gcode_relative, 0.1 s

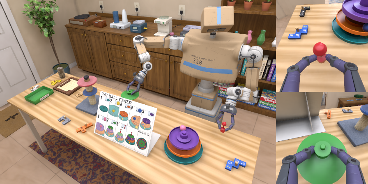R 472 -439 899, 76 -23 -61, -28 -96 0, 33, tips 0 -23 145, 0 26 146. L 463 240 843, 72 0 -69, 0 -100 0, 18, tips 0 16 145, 0 -19 146. Base. Camera 1415 327 1754, -66 -48 -58, -54 84 -8

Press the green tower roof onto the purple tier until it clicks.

T1 G91 G1 X6.7 Y21.6 Z7.1 A-0.1 B-0.4 C2.3 S17.9
T2 G91 G1 X0.0 Y0.0 Z0.0 A0.0 B0.0 C0.0 S3.3
